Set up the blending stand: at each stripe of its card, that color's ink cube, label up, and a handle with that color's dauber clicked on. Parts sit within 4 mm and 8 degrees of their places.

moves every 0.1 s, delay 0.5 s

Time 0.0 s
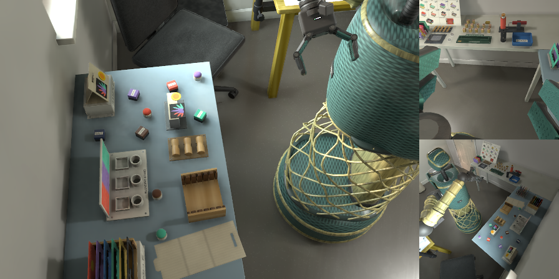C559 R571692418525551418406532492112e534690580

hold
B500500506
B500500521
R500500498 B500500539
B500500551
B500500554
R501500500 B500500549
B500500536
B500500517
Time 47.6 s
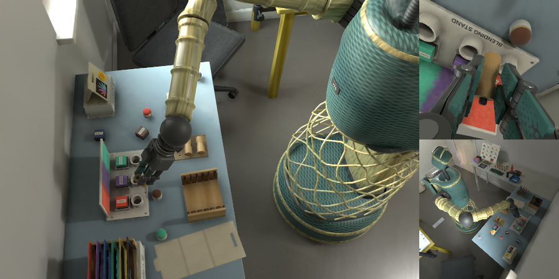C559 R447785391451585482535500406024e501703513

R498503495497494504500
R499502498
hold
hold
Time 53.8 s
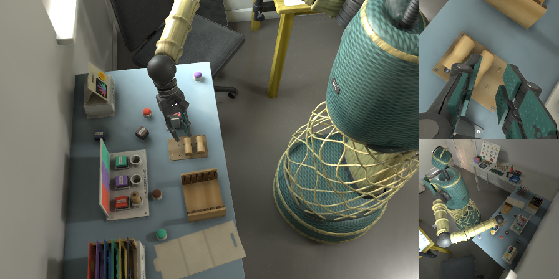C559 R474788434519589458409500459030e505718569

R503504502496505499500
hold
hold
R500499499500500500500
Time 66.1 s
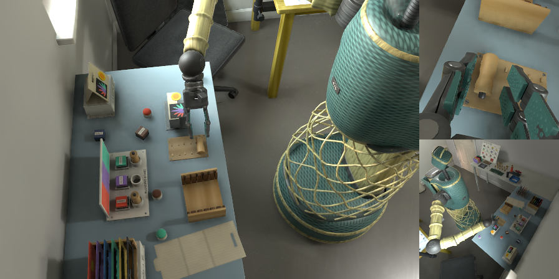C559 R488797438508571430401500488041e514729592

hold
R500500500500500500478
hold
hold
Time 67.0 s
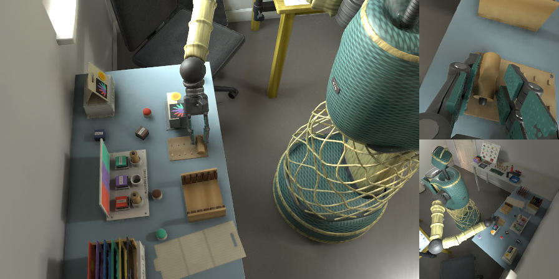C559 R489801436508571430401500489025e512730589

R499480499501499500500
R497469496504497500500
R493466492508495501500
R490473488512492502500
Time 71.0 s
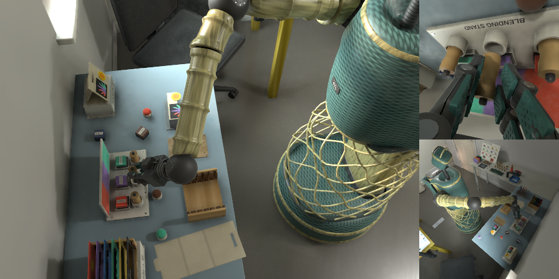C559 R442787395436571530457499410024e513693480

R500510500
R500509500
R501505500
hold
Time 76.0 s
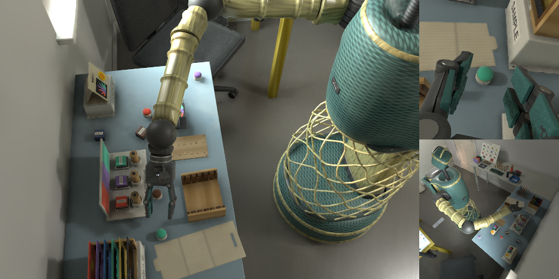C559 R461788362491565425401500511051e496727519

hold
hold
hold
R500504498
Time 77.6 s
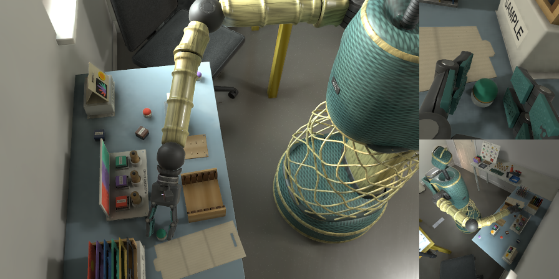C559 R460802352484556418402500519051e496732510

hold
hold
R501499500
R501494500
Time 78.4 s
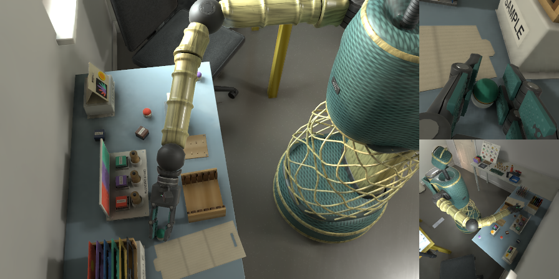C559 R460803352484556418402500519030e497733510

R490457525500507500500
R486467535501510500500
R482478543501512500500
R480489547500513500500e502490539
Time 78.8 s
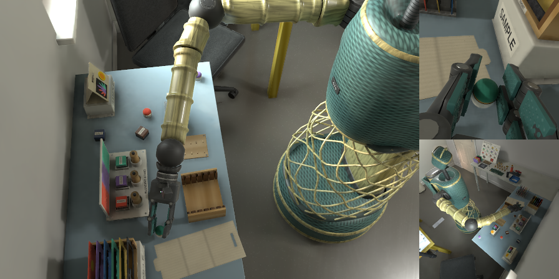C559 R459794353483556419402500520030e497729511

R478497549500514500500e499509545
R478501550500515500500e498518544
R479500550500515500500
R479501550500515500500
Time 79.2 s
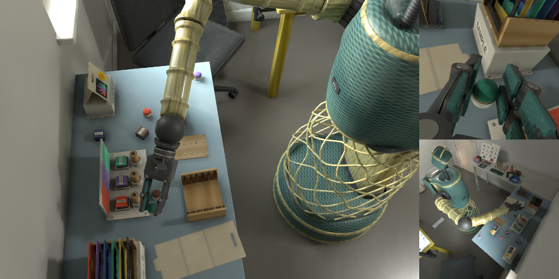C559 R454777366473556421405500532030e499710519

R479503549500514500500
R480504546500513500500
R483504541500512500500
R488505529500509500500
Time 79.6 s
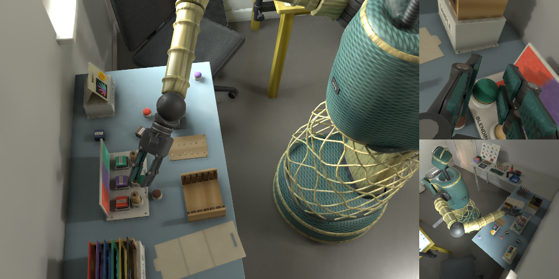C559 R445775388457556429414500552030e499710538

R493506516501505500500
R496504506
R499501501500501500500
hold
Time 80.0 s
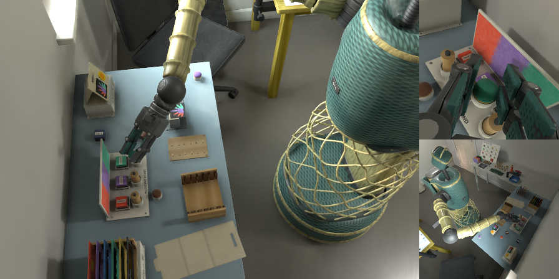C559 R436777411442555440428500570030e501717558

hold
R501504500
R502508500
R502511500
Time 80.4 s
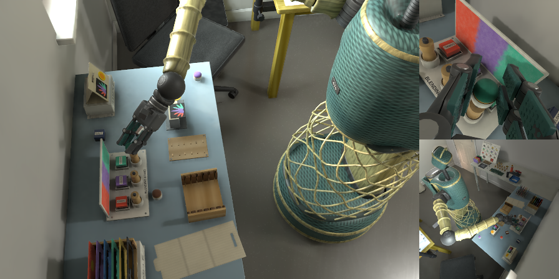C559 R434778415439556443432500573030e502718560

R501511501
R501510500
R501509500
R500509500
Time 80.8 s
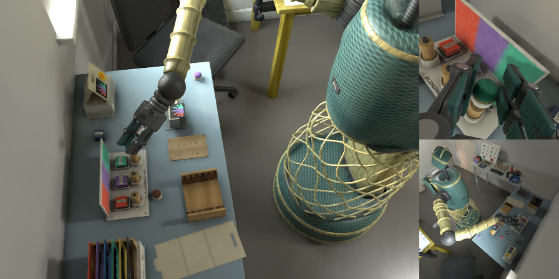C559 R434780416439555443432500573030e502720560

R500508500
R500507500
hold
hold
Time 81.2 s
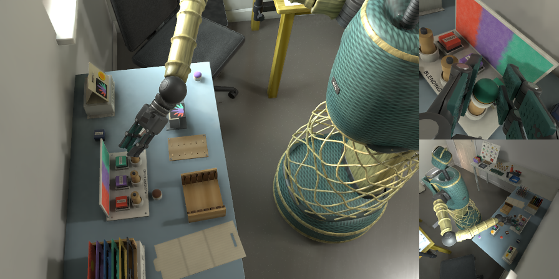C559 R435785416439555443432500573030e501723560

R500501500
R500494500
R500488499
R500484500
R500489500
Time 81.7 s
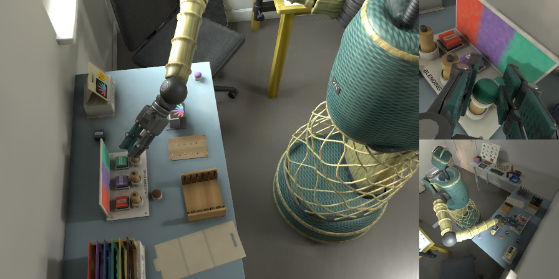C559 R435785416439555443432500573030e501724560

hold
hold
hold
hold
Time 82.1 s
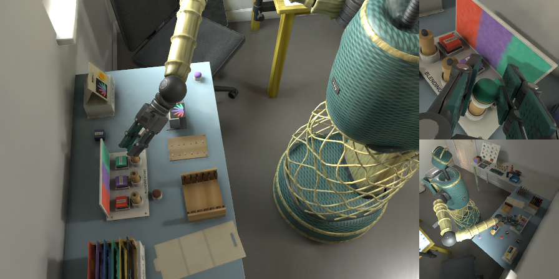C559 R435781416439555443432500573030e502720560

hold
R500506500
R500512500
R500514500
R500510499e499509501
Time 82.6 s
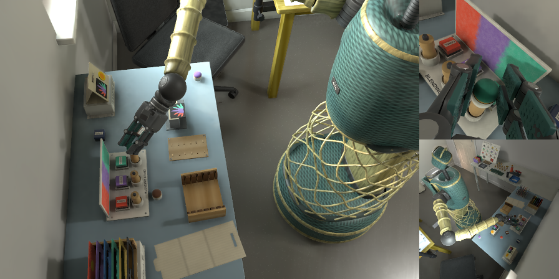C559 R434780416439555443432500573030e502719560

R500504500e499506499
R500502500501500500512e500502501
R500502500
hold
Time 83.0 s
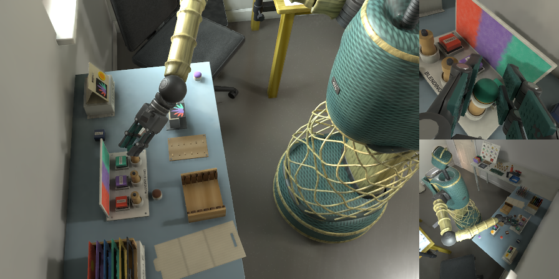C559 R434784416439555443432500573030e502721560

hold
R501498500
R503494502
R506489506500500500508
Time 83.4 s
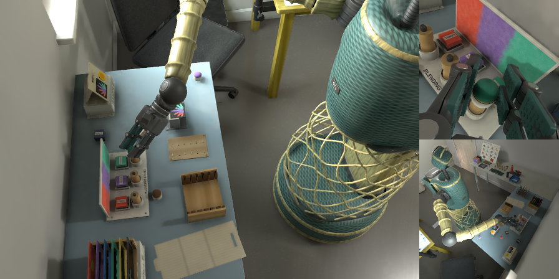C559 R435785416439556443432500573037e501724560

R512481515500499499500
R516475524500498499500
R513480537501494499500
R509491547502491498500
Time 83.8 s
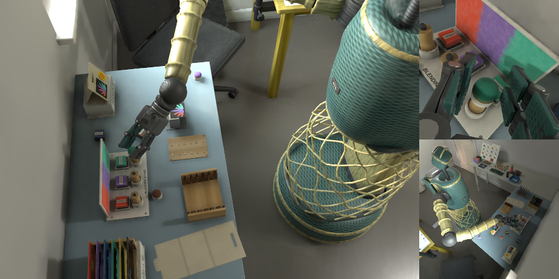C559 R435785416439556444432499573043e501723561

R505498552503490497500
R504501552503489497500
R504503548503489498500e525477534
R503505545503489498500e523482529
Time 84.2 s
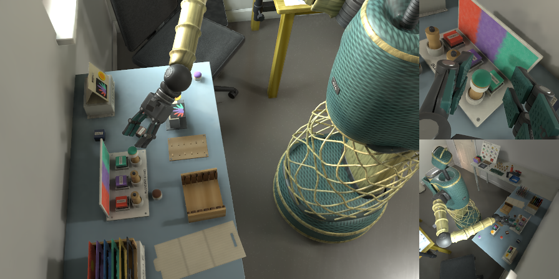C559 R441776427442557442429500570051e507716573

R501508543503490498500e520496529
R500510541503490498500e516518532
R500515538504490498500e513532532
R498525530503491498500
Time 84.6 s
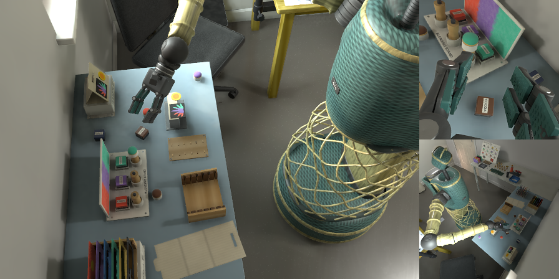C559 R443776449453561436419500559051e518706590

R496531519502493499500
R496525507502496500500
R497515499501498500500
R499507496
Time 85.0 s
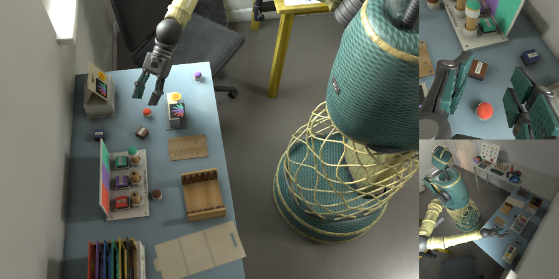C559 R444781467465565432411500546051e525711604

hold
hold
R501499500
hold
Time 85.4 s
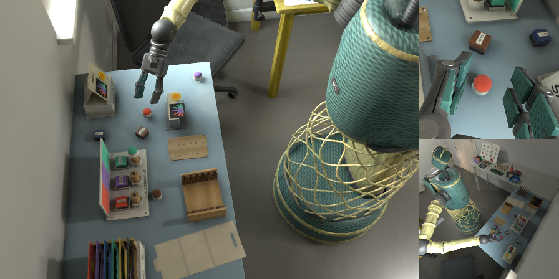C559 R442791472471567432408500539051e526720606

hold
R500502498
R499505496
R498511493
R497517490
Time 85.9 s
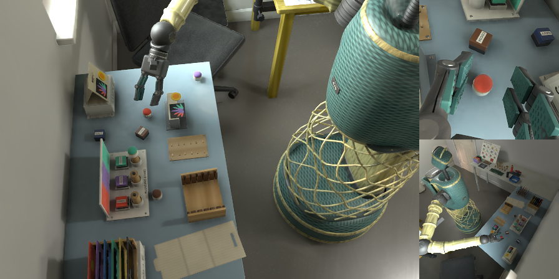C559 R442792472471567432408500539051e525721606

R497518490
R497514492
R498510494
R499508496
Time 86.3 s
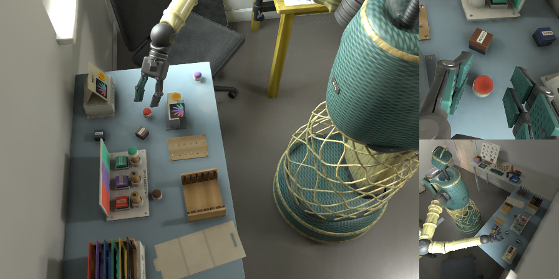C559 R442794471471567432408500539051e524721605

R499505497
hold
hold
R501499500500500500470
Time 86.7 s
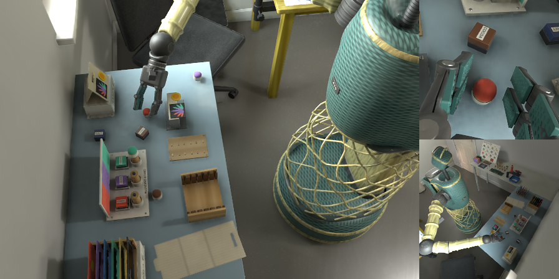C559 R440801467471567432408500539051e520724600

hold
hold
hold
R500498500
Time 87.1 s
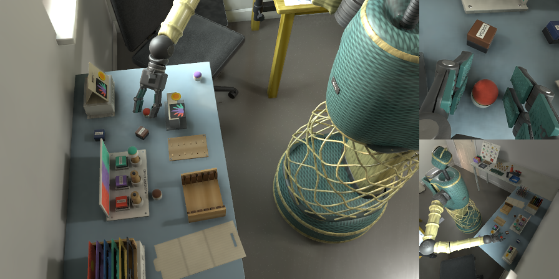C559 R440803466471567432408500539051e520724599

R500493500
R500485499
R501471496500501500500
R501460492
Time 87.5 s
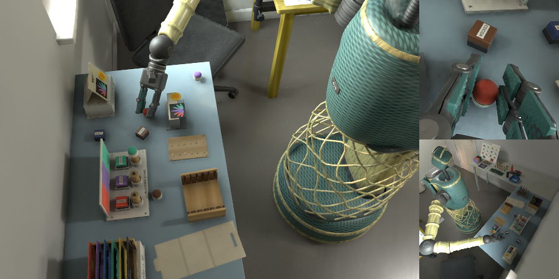C559 R440803466471567432408500539030e520724599

R501455483501502500500
R500458473501503500500
R500466462500505500500
R500475455500506500500
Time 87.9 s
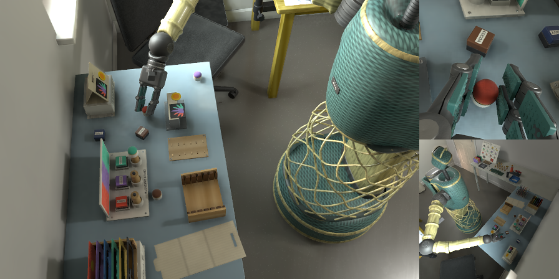C559 R440796466471567432408500540030e520721600

R500485450500507500500
R500493448500508500500
R500498447500508500500
R500500447500507501500
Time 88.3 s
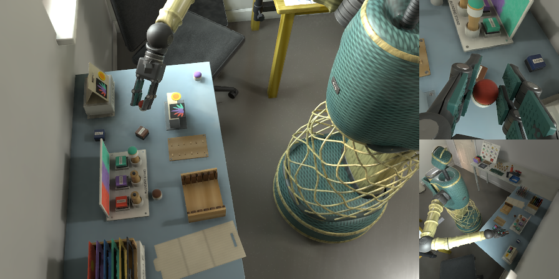C559 R440778454468567433410500544030e518708592

R500501447500507501500e488489446
R500501447500508500500e487499448
R500502447500508500500
R499502447500507501500
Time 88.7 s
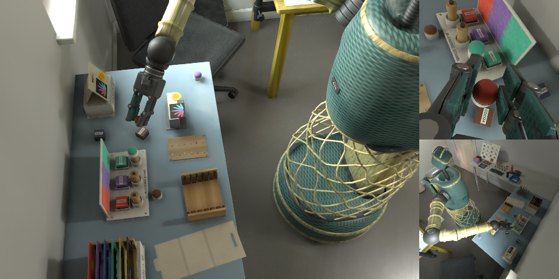C559 R439774432461567437416501554030e512693569

R500504447500507500500
R500505448500508500500
R500507452500507501500
R500510459500506501500
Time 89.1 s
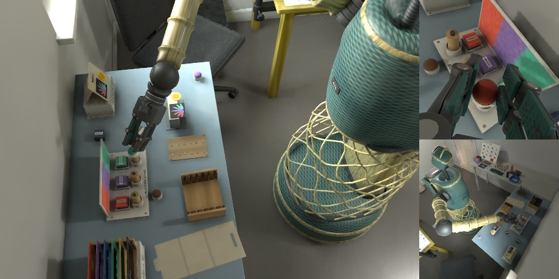C559 R439774409454567442422500563030e507691545

R500510473499504500500
R500509486499502500500
R500506496
hold
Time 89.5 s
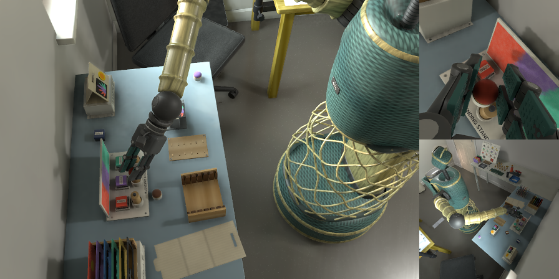C559 R438776386448568448429500570030e504694522

hold
hold
R499504501
R499508501
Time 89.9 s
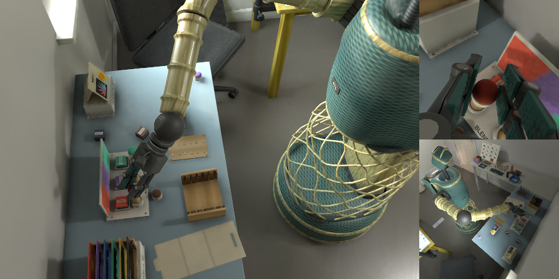C559 R438780378446567449432500573030e503697514

R500510500
R500509500
R500509500
R500509500
R500507500
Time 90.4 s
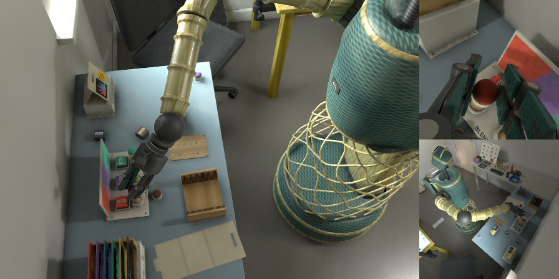C559 R438781378446567449432500573030e503698514

hold
hold
R500500500
R500493500
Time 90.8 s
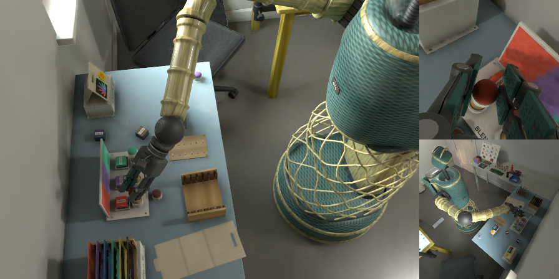C559 R438785378446567449432500573030e502700514

R500487500
R500484500
R500490500
hold
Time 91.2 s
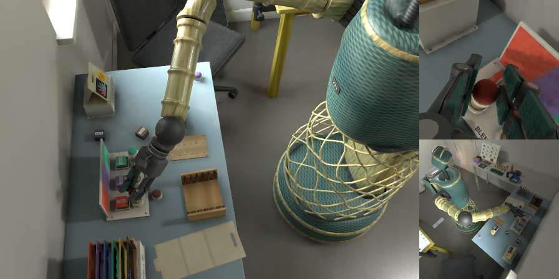C559 R438785379445567449432500573030e502700514

hold
hold
R501505500
R500511500
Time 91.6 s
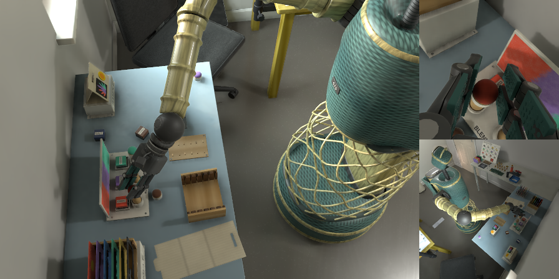C559 R438780379446567449432500573030e503698514

R500513500
R500510500
R501506500
R501502500500500500513
R500501500
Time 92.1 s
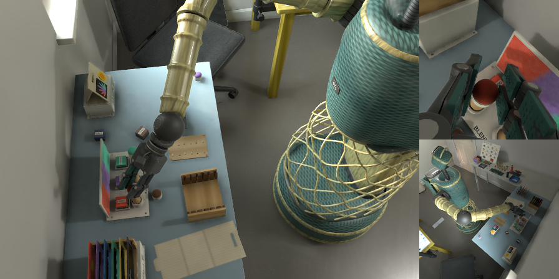C559 R438780379446567449432500573030e503698514

hold
hold
R501498500
R503495502
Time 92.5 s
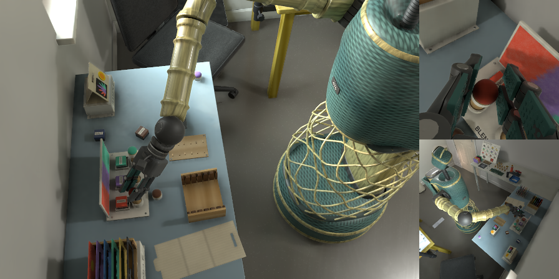C559 R438785379446567449432500573030e502700514

R506490506500500500508
R512481514500501500500
R517476522500502500500
R519480533500506501500
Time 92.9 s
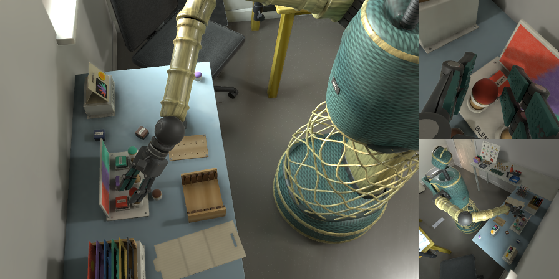C559 R438785379446567449432500573043e502700514

R518490543500509501500
R516497549500511500500
R516500551500512500500
R516500550500513501500
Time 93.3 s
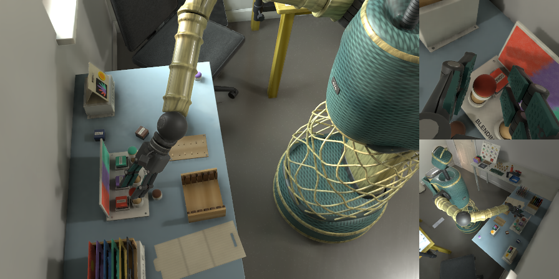C559 R442779383445567450433500574043e504694521

R516500550500513501500
R516501550500512500500
R516500550500512500500
R516500550501513500500
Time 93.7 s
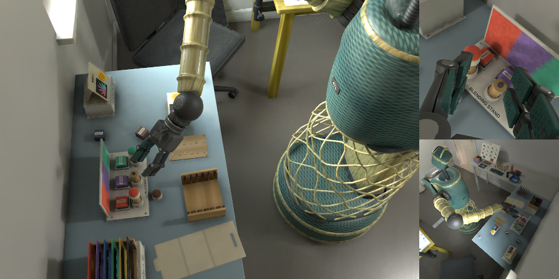C559 R449775399439566456442500581051e505690533

R516501550501513501500
R515501550500513501500
R515501551500513500500
R516500551501513500500
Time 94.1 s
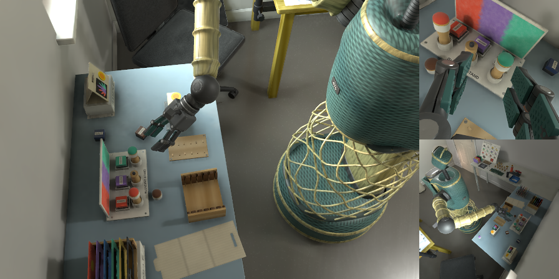C559 R456775421431565467457500590051e508688548

R517500550501513501500
R516501550501513501500
R516502551500513501500
R516503551500513501500
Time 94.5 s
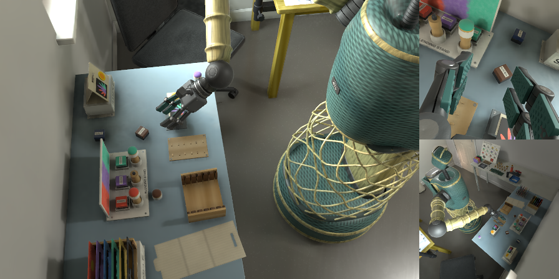C559 R464775445425564482477501597051e514686566

R516505550501513501500
R516508549501512500500
R517510549501512500500
R517514549501512501500
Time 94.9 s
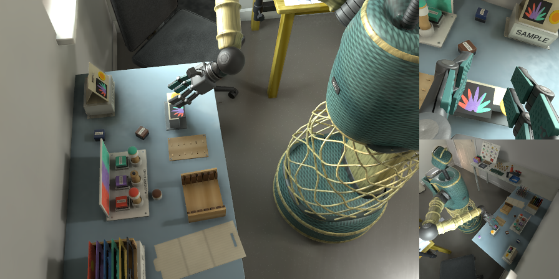C559 R472775467422562496495500600051e520686579

R516519545501511501500
R514525538501509500500
R511527529501507500500
R508523517
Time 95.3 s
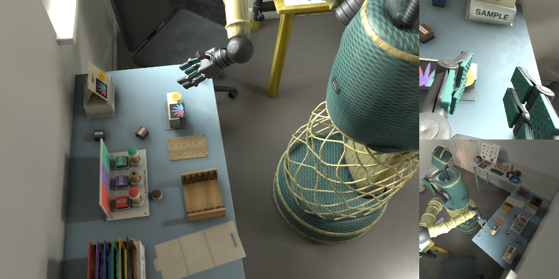C559 R478777486422562508511500599051e525687589

R504516508500502500500
R502508502
hold
hold
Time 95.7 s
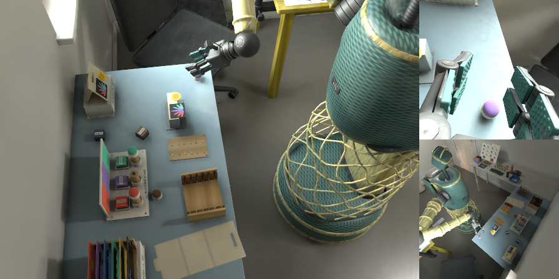C559 R486786507423561521527500596051e529695601

hold
R498506499
R497513498
R497518499
